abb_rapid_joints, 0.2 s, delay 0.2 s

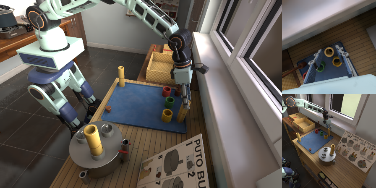R joints 1 63 -22 56 27 45 -15, 773 -138 150, 34 -6 -94, -16 -99 0, 53. Torso joints 404. Base. Camera 634 -643 586, -12 75 -66, 98 20 6
MoveAbsJ [0.7,62.9,-21.8,56.1,26.9,44.7,-14.9], vmax, fine, tool0;
g_MoveTo 53.2;
Set_torso [404.4];
Set_base [0.0,0.0,0.0];

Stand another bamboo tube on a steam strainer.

MoveAbsJ [0.9,63.9,-21.3,56.4,27.1,43.3,-15.1], vmax, fine, tool0;
